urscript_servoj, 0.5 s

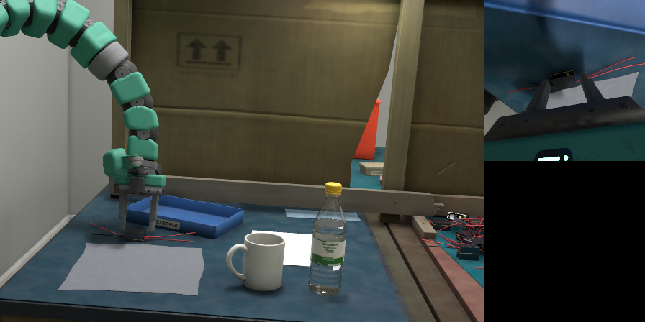R joints -6 13 -28 24 42 16 101, 491 167 31, 0 -23 -97, 100 0 0, 57. Torso joints 278. Camera 782 -1292 512, -4 98 -21, 100 5 6
servoj([-0.1015, 0.2319, -0.4839, 0.4198, 0.7341, 0.2787, 1.7637])
rq_move(123)
set_torso([0.278])

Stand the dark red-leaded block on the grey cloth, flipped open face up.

servoj([-0.0422, 0.2900, -0.5744, 0.3176, 0.2932, 0.3987, 2.2909])
